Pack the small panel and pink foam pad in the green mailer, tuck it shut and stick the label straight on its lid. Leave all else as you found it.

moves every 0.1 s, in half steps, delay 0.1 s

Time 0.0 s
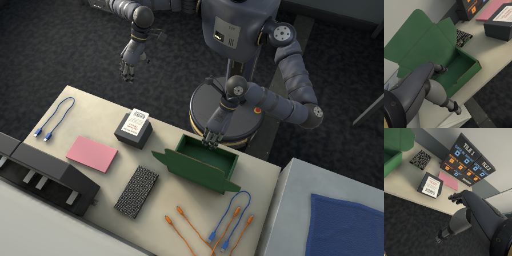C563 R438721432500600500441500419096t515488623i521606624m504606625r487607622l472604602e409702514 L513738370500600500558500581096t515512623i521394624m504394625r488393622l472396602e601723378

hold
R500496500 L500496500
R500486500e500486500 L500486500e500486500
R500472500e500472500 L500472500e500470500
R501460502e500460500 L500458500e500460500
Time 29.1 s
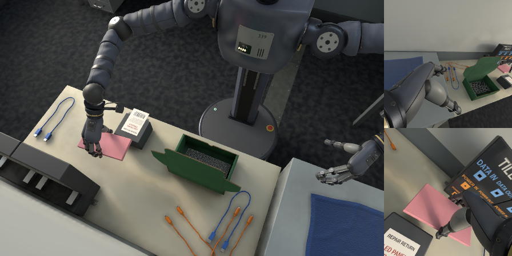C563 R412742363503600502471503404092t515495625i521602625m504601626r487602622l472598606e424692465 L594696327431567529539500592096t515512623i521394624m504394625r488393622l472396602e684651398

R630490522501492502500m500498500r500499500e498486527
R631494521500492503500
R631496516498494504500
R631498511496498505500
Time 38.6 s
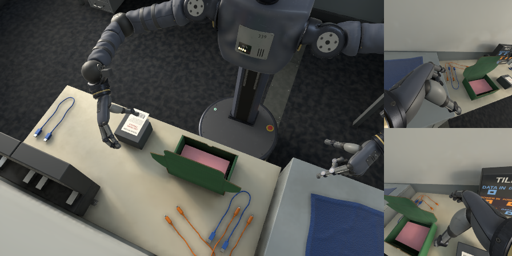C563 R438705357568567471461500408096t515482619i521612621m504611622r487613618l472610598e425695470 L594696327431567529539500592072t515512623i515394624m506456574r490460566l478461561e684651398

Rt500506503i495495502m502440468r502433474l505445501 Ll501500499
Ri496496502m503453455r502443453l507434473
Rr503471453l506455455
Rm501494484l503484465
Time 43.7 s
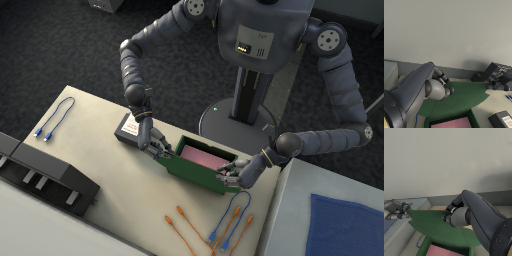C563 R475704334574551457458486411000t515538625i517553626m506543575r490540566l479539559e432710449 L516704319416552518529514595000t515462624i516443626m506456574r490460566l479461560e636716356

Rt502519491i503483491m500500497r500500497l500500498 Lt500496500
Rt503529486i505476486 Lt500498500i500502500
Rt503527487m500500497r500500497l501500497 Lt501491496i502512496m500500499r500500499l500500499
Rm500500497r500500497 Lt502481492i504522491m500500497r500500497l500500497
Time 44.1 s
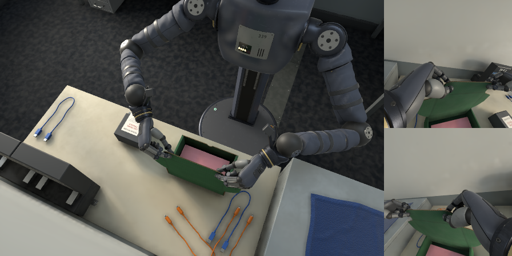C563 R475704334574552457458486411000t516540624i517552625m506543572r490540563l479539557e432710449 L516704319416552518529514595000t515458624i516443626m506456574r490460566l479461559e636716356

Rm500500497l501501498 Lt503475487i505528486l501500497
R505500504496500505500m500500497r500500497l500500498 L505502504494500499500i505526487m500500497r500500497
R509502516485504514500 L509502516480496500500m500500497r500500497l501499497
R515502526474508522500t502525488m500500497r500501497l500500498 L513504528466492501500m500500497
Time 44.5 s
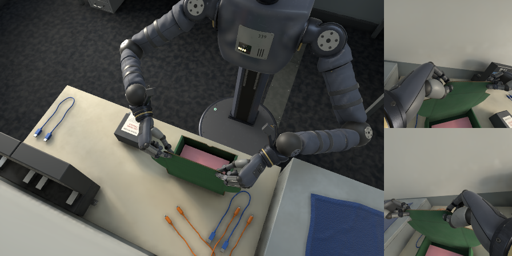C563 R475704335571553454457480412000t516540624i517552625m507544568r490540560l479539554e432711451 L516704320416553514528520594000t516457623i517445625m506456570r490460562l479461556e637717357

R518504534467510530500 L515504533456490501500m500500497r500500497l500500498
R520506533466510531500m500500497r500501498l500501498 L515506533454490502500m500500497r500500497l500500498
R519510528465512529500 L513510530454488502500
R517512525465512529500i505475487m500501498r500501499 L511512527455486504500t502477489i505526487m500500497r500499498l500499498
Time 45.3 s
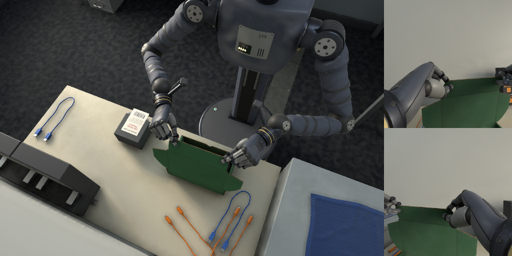C563 R480706346540540418464424445000t517541623i517553625m507545563r490542557l478541551e452736469 L520706331415541466510575565000t517456623i516444625m506456564r490459557l478459552e636740383

R506532505459508522500r499501499 L503528508457492516500
R504536499457508520500 L501532502456494518500t500478489r500499499
R501542494458506517500t499522490 L498538494457494516500
R496546485458506517500 L495546486457494513500e339524635
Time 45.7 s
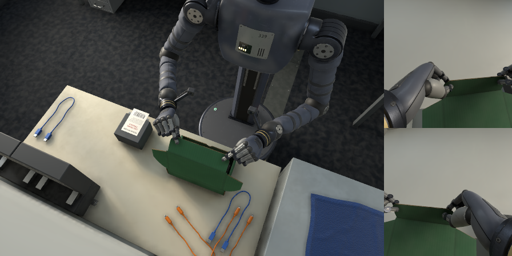C563 R481710348531517407474407474000t517543623i517554625m507545563r490542556l478541551e470746473 L521710332414517452498593537000t516456623i516445625m506455563r490458556l478459551e617753413

R492552473458506517500 L492552476457494516500e362502570
R488554464459504516500i505472485r500501500 L487552467461496517500e400494508
R487552460470504513500 L487550460468496514500e435494471
R489542463479504509500 L491540464477496510500e461494465
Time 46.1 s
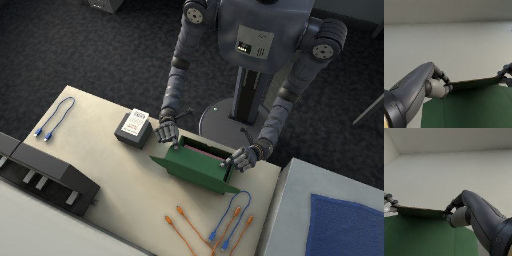C563 R479718342528493404484401503000t515541623i517553625m507545562r490543556l478541551e480751463 L518719327415494448487599509000t514457623i516445625m506455563r490458556l478459551e596753419

R493524478t502523489i505474486 L495522481489496506500t504476489r500499499e481496479
R498510491 Le491498494
hold
Lt505474487
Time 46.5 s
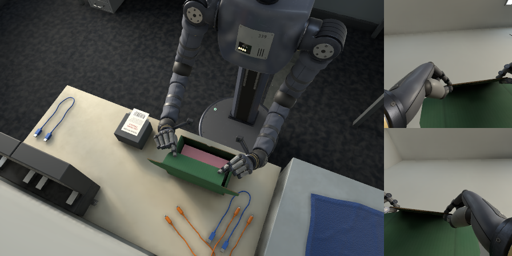C563 R478720340527489404486401508000t514541624i517552625m507545562r490543556l478541551e482751459 L518721325416489447485599504000t514458624i516446625m506455563r490457556l478459551e594753416

L502504496
R500504497504500499500t502514495i503485494 L503502498504500499500t503485494i503514494
R501498502512498496500t500501500i500499500 L505496504512502496500t500499500i500501500e522504506
R505494506517498492500t500498500i499501500 L509490508515502493500t499502500i499499500e542506503
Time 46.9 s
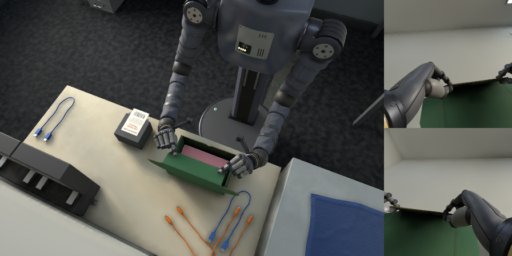C563 R477720340527492404485401504000t515540624i520553625m507545562r490543556l478541551e481751460 L518721325415492448486599508000t514459624i518446625m506455563r490457556l478459551e597753416

R508490507518496491500t499497500i497502500 L507488510518504494500t500503500i499498500e547504499
R505490506520496493500t500496500i499502499 L507490510520504493500t500503499i499497499e542502498
R502490506520496493500t500493500i498506499m500500502r500499502l500499501 L508492507520504493500t500508500i499493500m500500502r500501502l500501501e536500498
R496488505524496489500t501488500i498514499m500499505r500497503l500499503 L511490502524504492500t501514501i499485500m500502504r500502504l500501503
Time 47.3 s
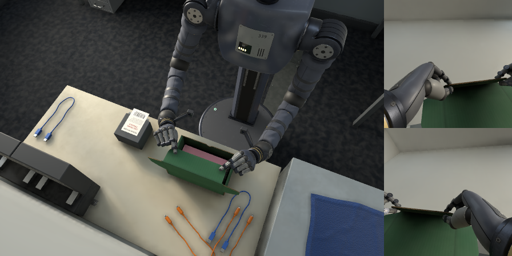C563 R478718342530503405480403490001t514536624i517558625m507545563r490543556l478541551e477749466 L519718327414504450492597521000t514463624i516441625m506455563r490457556l478459551e607754416

R489486508532494483500t501489500i498515499m500497506r500498506 L518486497536506491500t501512501i499484500m500500506
R484484509541492478500i498512499m500499506r500500505l501499506 L521482494544508489500i499487499m500500505r500501506l501501505
R483480511546490478500i499507500m500500506r500500503l501500503 L525480493549510485500i500497500m500500506
R482480509547490476500i500500501m500501505r500500502l500500503 L527482492551510484500i500504501m500501505r500500504l500500503
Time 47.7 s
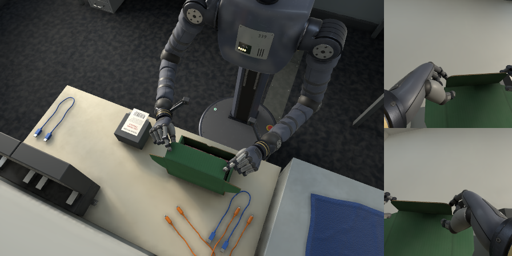C563 R475715345537525410468413463018t515525624i514574624m507543571r490541562l478540557e462742472 L523715327412525459502587549020t515475625i515425625m506456570r490459563l479460556e625751404

R480482507549492475500i501496501r500500502l500500502 L527486489553508484500i500506501l500500502
R479482506550492477500i501495501r500500502 L524486489553508484500m500500502r500500502l500500502
R478484507550492477500r500500502 L524486489552508483500
R470492503549496478500i500498500 L528494481551504481500
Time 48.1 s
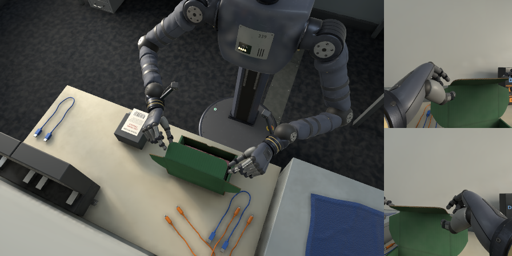C563 R471712347549547427458439433017t515525624i515571626m507544574r490541565l478540559e439722473 L527712325414547479514561578017t515476625i515430626m507457574r490459565l478460559e643736383

R461506495551502481500r500499501l501499501 L531508469550498480500r500501501l501501501
R450518488552508483500 L533518457549492478500
R445522487552512486500 L532524450549490475500
R448524487550512487500 L532524453546490475500
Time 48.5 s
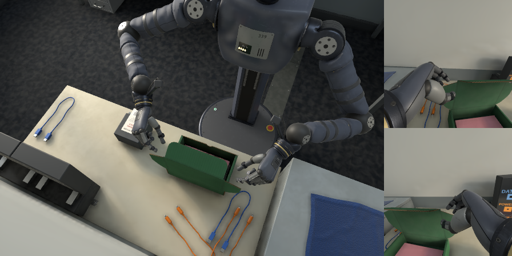C563 R461715346553564445448474419017t515524624i515570625m507544574r490540566l479539560e427702468 L534715318424564496517526595017t515476625i515430626m507457574r490460566l479461560e647723369

R456522486546510488500 L528522458541490478500
R475524484536506491500 L516526468532492483500
R499530483521504494500 L494532482520496490500
R515536481509502498500e504508482 L478536494509498496500
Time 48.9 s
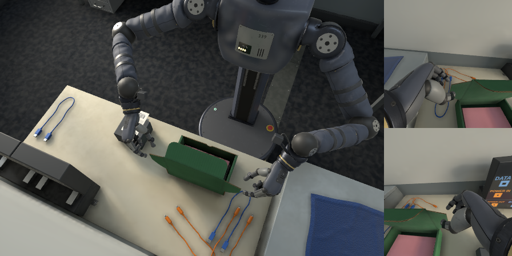C563 R455720344556572460443499418017t515524624i515570625m507544574r490540566l479539560e426700460 L537721312432573508513501599017t515476625i515430626m507457574r490460566l479461560e644719362

R524536482 L474536502
R522526486 L480528503
R515516493 L491516502
R508504497
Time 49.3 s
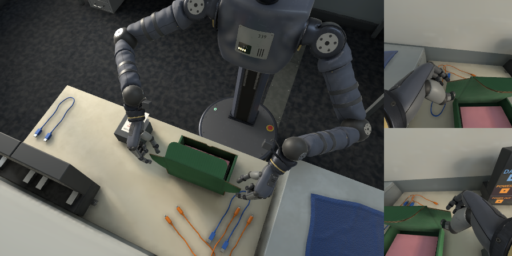C563 R458726341556573461443500418017t515524624i515570625m507544574r490540566l479539560e428703457 L532726312432573509513500599017t515476625i515430626m507457574r490460566l479461560e640722363

hold
hold
L503502498
Rt501502501i500497500 Lt500496500i500505500e490496490
R503502498t500503501i500495500 L502502496t500494500i500506500
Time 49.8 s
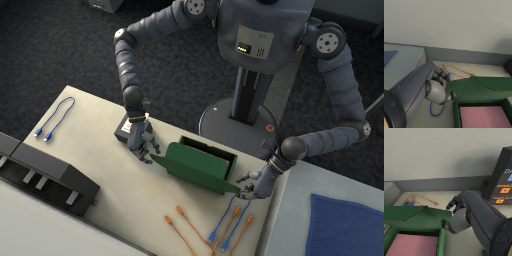C563 R458726341556573461443500418017t515525624i515570625m507544574r490540566l479539560e428703457 L533726312432573509513500599017t515475625i515430626m507457574r490460566l479461560e640722362

R502502496503500500500t500504500i500495500 L501502494502500499500t500494500i500507500
Rt500506500i500495500 Lt501495500i501507500
Rt500505500i500495500 Lt500495500i501507500
Rt500504500i500495500 Lt500495500i501507500
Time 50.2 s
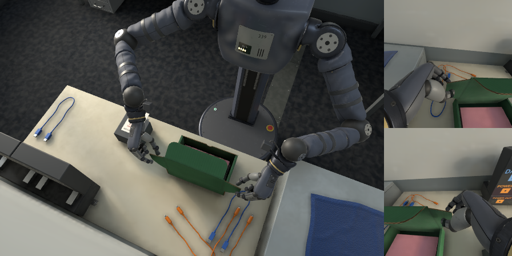C563 R458726340556573461443501418009t515530625i515564626m507544574r490540566l479539560e428703456 L532726312433574509512499599006t515468625i516439626m507456574r490460566l479461560e639721361

Rt500505500i501494500 Lt500495500i501507500
Rt500505500i501494500 Lt500495500i501507500
Rt500505500i501494500 Lt500495500
Rt500505500i501494500 Lt500494500i500504499
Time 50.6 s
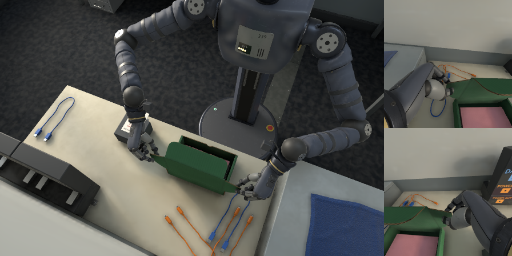C563 R458726340556573461443501418000t515535625i516557626m507544574r490540566l479539560e428703456 L532726312433574509512499599000t515463625i517446626m507456574r490460566l479461560e639721361

Rt500502499 Lt500495498i500506498
Rt501507497i501494497l500500499 Lt501485494i502515494m500500498r500499498l500499498
R503502500500502500500t501514494i502487493m500500497r500500497l500500498 L503504500t503477490i505525489m500500497r500500497l500500497
R510504510499516498500t502522491i503481490l501500497 L506504511500486503500t503474488i505527487m500500497r500500497l501500497
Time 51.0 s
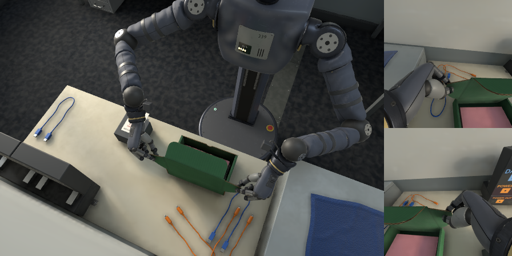C563 R458726340556573461442501418000t515538624i517552625m507544574r490540566l479539559e428703456 L532726312433574509513499599000t515461625i516448626m507456573r490460565l479461559e639721361

R517504519495532496500m500500497r500500497 L507506525499470506500m500500497r500500497l501500497
R523506527495540496500t503520492m500500497r500500497l501501497 L505508534499458508500m500500497r500500497
R528508527494544495500t503521491i503478489m500500497r500500497 L502510536499456508500t504475489m500500497r500500497l500500498
R534508522491544494500t504520491i503477488m500500497r500500497l500500498 L495510536497456510500m500500497r500500497l500500498
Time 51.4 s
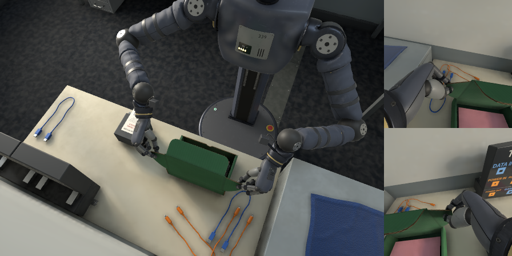C563 R460727344547571447425500434000t514541623i518553625m507544569r490540561l479539555e430709460 L534726316430571493490500599000t514460624i517449626m507456569r490460561l479461555e636729367

R539508515490542493500m500500497r500501497l500500498 L488510537497456512500
R544510512490542493500t506518492m500500497l500500498 L481512537495456514500t506476489m500500497r500499497l500499498
R550512510488542494500 L475512539495458514500e410548533
R552512506486542495500t506516493i505476488m500500497r500501498l500501498 L472514536494458512500t507477490m500500497l500499498e407540533
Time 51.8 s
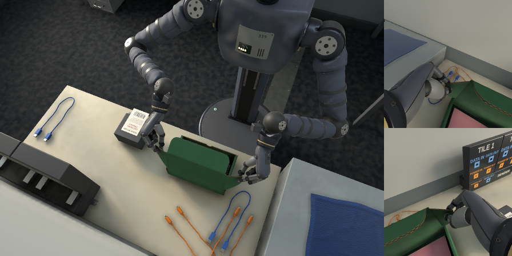C563 R465727348529564429408499462000t514543622i516554625m507544566r490541558l479540553e439722456 L533727322430564468458501591000t513459624i517448626m507456566r491460558l479460553e624739375

R548514501486542498500 L470516530491458512500m500499498r499499499l500499499e404534536
R548518501483540501500 L469520531486458511500e409530539
R549522505480538503500t502520492m500501499r499501499l500501499 L469524536483462511500
R548530514473528508500e549542508 L477532540474472512500t503475489r500498499l500499499
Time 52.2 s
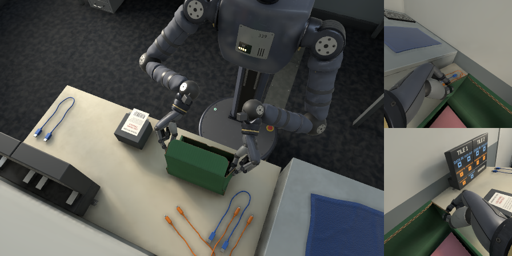C563 R473728349505554416400497492000t517540623i516553625m507544563r490541557l478541551e454735448 L528728329439554442432503574000t516461624i517448626m507455563r490459557l478459551e609746383

R545540523468514514500e527528539 L487540540466484511500
R539548531469502521500e504514562 L500548540462496506500
R531554534475492527500t500519491r500501500 L511554537463506501500
R523560533486488531500 L514558532467512490500
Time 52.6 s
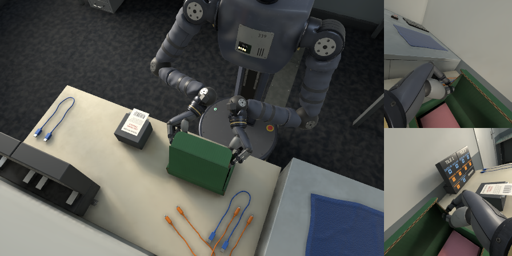C563 R478733356489533406401484506000t518541624i516555625m507545563r490542556l478541551e458740457 L528734337444534424424516563000t518461625i517448626m507455563r490457556l478458551e614748390

R517562529494488535500 L518560527470512480500
R511562524498490534500 L517558519473508478500t500474488e526496498
R506558518499494531500t499520491 L515552513476504478500
R503542508501496522500 L509536506485502484500
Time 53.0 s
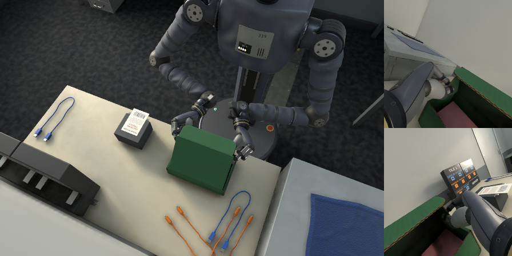C563 R480743363488523404408461503000t518540623i516554625m507545563r490543556l478541551e456739465 L532744343443524421431539561000t518462625i517448626m507455563r490457556l478458551e622748390

hold
R505512496504498502500
hold
Rt497520491i505476488
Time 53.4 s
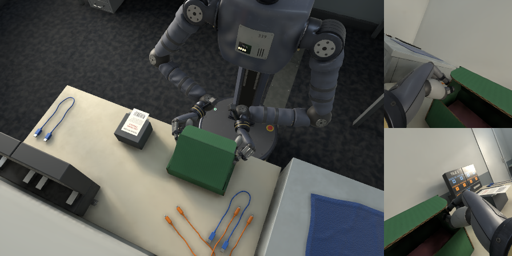C563 R480746364486522403411455503000t518540623i516554625m507545563r490543556l478541551e456739465 L533747343444523420433545559000t518462625i517449626m507455563r490457556l478458551e623747391

Lt499483494i503516494
Lt500497499i501503499
Lt500501500i500499500
Lt500502500i500498500
Lt500503499i500496500
R506508495 Lt499505499i499491500m500500502r500501501l500501501
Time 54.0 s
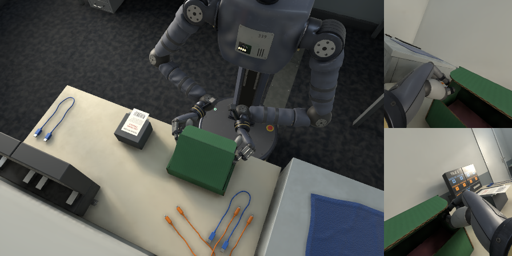C563 R480746364486522403411455503000t518540623i516554625m507545563r490543556l478541551e456739465 L532747343444523420433545560000t518465625i517448626m507455563r490457556l478458551e623747390

Lt498514499i498480499m500501505r500501502
Rt496520491i505475488 Lt497515500i498475496m500502507r500502506l500501504
Lt498509500i499484498m500501506r500501504l501503505
Li500496500m500500505r500501507l501501506
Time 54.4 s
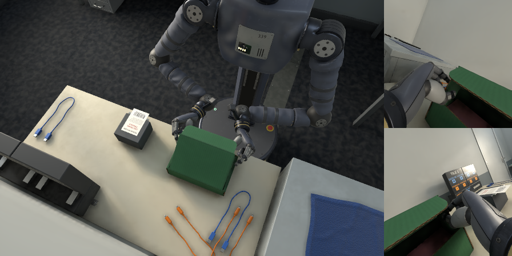C563 R480746364486522403410455503000t517540624i516553625m507545563r490543556l478541551e456739465 L532747343444524420434545560022t516479624i515426624m507457569r490459560l478460553e623747390

L506502501i500503502m500499504
L510500510r500501503l500499503
L519496521r500500502l500500502
L529492535
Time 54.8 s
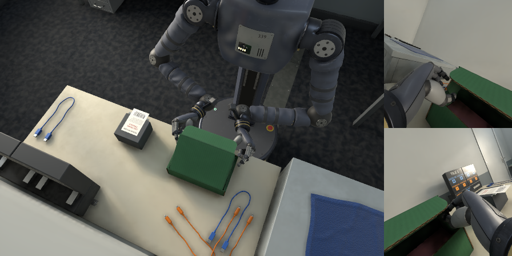C563 R480746364486522403410456503000t517540624i516553625m507545563r490543556l478541551e456739465 L533746345444524420434545560023t515480624i515427625m507456574r490460565l478460559e625747392

L536482548500506497500
L535466556504516492500e540490507
Rt495520491i505475487 L521450557505524486500e538486494
L495440549507530482500e516490488
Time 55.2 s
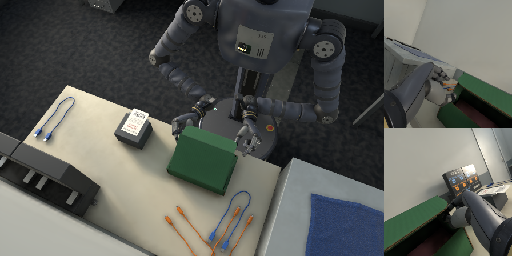C563 R480746364486522403410455503000t517540624i516553625m507545563r490543556l478541551e456739465 L539741356439528426440546566023t515480624i515427626m507456574r490459566l478461560e634745393

L464440535511534482500e485498481
L431446518514536479500e447506470
L411456502517538477500e417508460
L406470489522538473500e407502450
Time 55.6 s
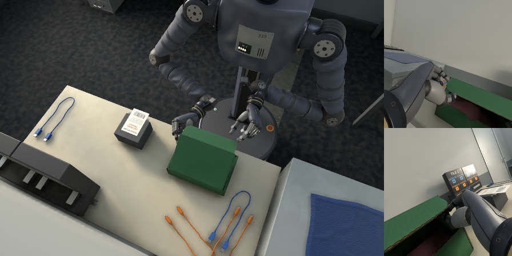C563 R480746364486522403411455503000t517539624i516553625m507545563r490543556l478541551e456739465 L529729364428543445466547582023t515480624i515427626m507456574r490459566l478461560e628744386

L415482481526540468500e411490442
Rt494521491 L437488480527540467500e429476436
L461492482526542465500e448466432
L482494483525542463500e462456431
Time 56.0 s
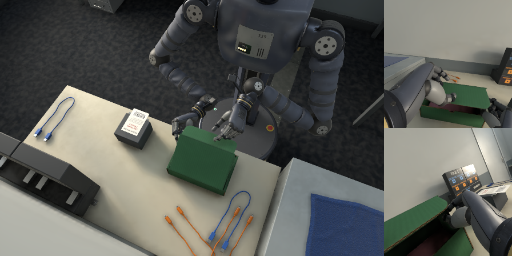C563 R480746364486522403410456503000t517539624i516553625m507545563r490543556l478541551e456739465 L512725362430567476501534594023t515480624i515427626m507456574r490459566l478461560e616739373

L495496486523540465500e473454435
L504500489520536470500
L508508491515528476500
L506516491509518486500
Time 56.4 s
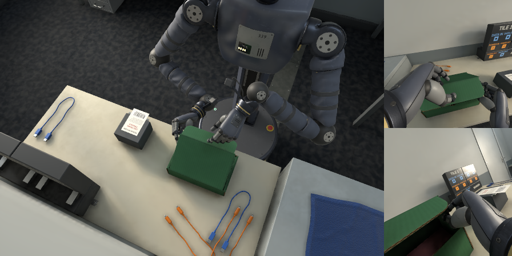C563 R480746364486522403410456503000t517539624i516553625m507545563r490543556l478541551e456739465 L511725361446584505533516593023t515480624i515427626m507456574r490459566l478461560e616731362

L500526490505508494500
L499534488
L500532490
L501520494
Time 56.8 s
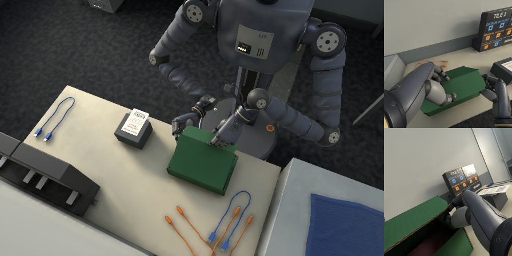C563 R480746364486522403410456502000t516539624i517553625m507545563r490543556l478541551e456739465 L511730359450586511539512591023t515480624i515426626m507456574r490459566l478461560e618731363

hold
Rt494522490
Li500502500
Rt496513495i503484493
Rt499502499i500497499
Rt500499500i500501500
Rt500498500i500502500 Li500503499
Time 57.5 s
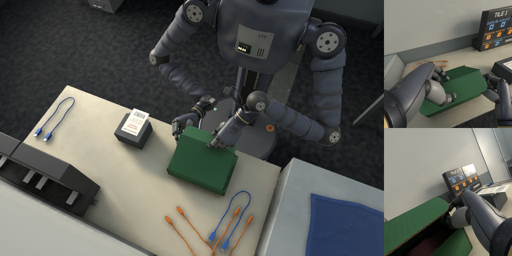C563 R480747364487522403410456502000t516537624i516554625m507545563r490543556l478541551e456739465 L511731359450586510539512591024t515480624i515426626m507456574r490459566l478461560e618731363

Rt500497500i500503500
Rt499494500i499506500m500500502r500499501l500499501
Rt499490500i499513500r500498504l501498503
Rt499491500i499513499m500499507r500499503l500499504
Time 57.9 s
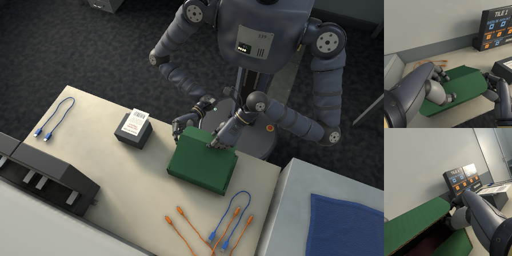C563 R480747363487523404410455501007t516531624i516562625m507545564r490542558l478540552e456739465 L511731359450586511539512591023t515480624i515427625m507456574r490459566l478461560e618731363

Ri500507500m500499504r500499507
Ri500501500m499499507l501499505
R502502503m499500505l501499504 Li500502500
R502498513m500500502r500500502l501499504
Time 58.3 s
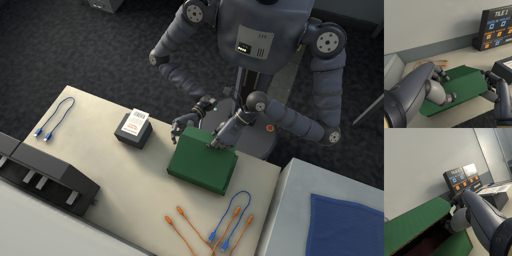C563 R480747363487523404411455501015t515526624i515569625m506543572r490540564l479539558e456739465 L511731359450586511539512591023t515480624i515427625m507456574r490459566l478461560e618731363

R506494528m500500502r500500502
R508490544503500500500m500500502l500500501e478482534
R504488548508496501500e466470538 Li499502500
R492484536518488501500
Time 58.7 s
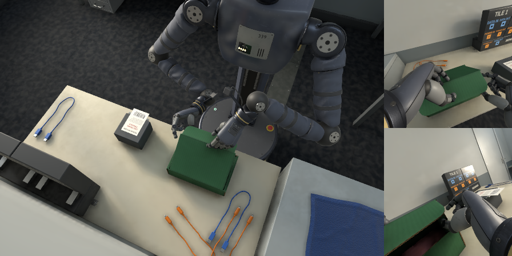C563 R481745372488526404411455499015t515525624i515568625m506543574r490540566l479539559e453736471 L511731359450586511539512591023t515480624i515427625m507456574r490459566l478461560e618731363

R478480514530482503500
R463476491541476504500
R456474468548470504500
R454472450550466502500
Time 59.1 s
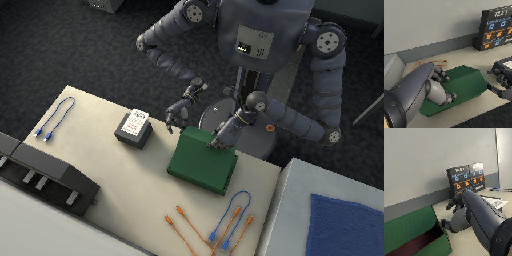C563 R474741371503551414414457472015t515525624i515568625m506543574r490540566l478539559e439721474 L511731359450586511539512591023t515480624i514427625m507456574r490459566l478461560e618731363

R457476437551466501500e430392481 Li500502500
R463480425550466500500
R473484415546464498500
R486490403544458494500 Li501502500
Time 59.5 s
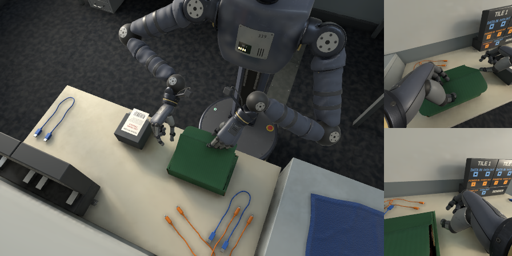C563 R467737357522577441426473438015t515525624i515568625m506543574r490540566l478539559e428705465 L511731359450586510539512591023t515480624i515427625m507456574r490459566l478461560e618731363

R502498393538454491500
R522510387530450487500
R542524390523448485500 Li500502500
R556536399517446482500
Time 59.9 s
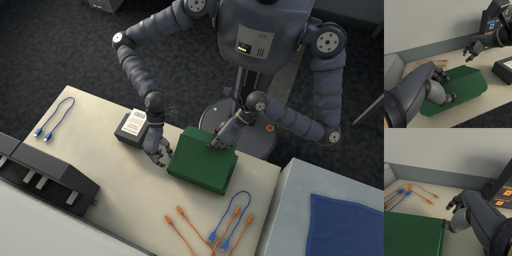C563 R471738336544585472453495412015t515525624i515568625m506543574r490540566l478539559e429699443 L511731359450586510539512591023t515480624i515428626m507456574r490459566l478461560e618731363

R562546410510446480500
R563554424503448480500
R563556437500450480500
R561558451498450481500 Li499501500
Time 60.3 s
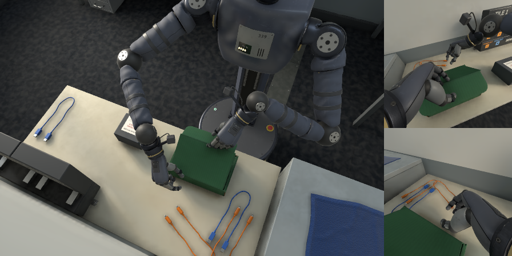C563 R484747320562578496490503401015t515525624i515568625m506543574r490540566l478539559e439703423 L511731359450586510539512591023t515480624i515428626m507456574r490459566l478461560e618731363

R556556465497450482500 L503504500500500500500
R543544484496462485500 L503508500486500505500
R530528503497476490500 L504514502471500512500i500501499
R518520517498488497500 L505516504465500517500i500500499
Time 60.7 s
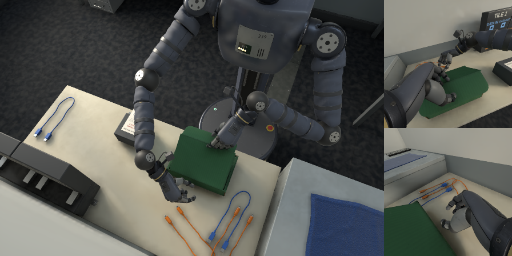C563 R493755316569571513518501402015t515525624i515568625m506543574r490540566l478539559e453710411 L511732359447585502538522590023t515480624i515428625m507456574r490459566l478461560e621732365

R514516522 L504516505463500518500e520522530
R508512517 L504516502462500516500e517520529
R505506506 L503516500462500516500t499500500e515522533
L502516499461500517500e515522536
